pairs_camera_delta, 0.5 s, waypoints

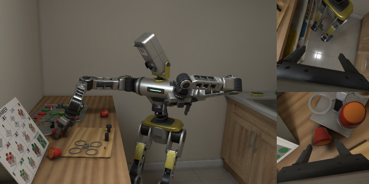R -441 234 1364, -47 81 34, 29 -23 93, 74. L 193 110 1251, -11 77 62, 99 0 17, 110. Base. Camera 607, 4 -97 -24

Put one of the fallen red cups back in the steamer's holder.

R: position x=+0 y=+0 z=+0 rotation rx=+5.8 ry=-4.4 rz=+18.5 | L: position x=-1 y=+0 z=+0 rotation rx=+0.0 ry=-0.1 rz=+0.1 | base forward=+0 left=+0 turn_left=+0.0
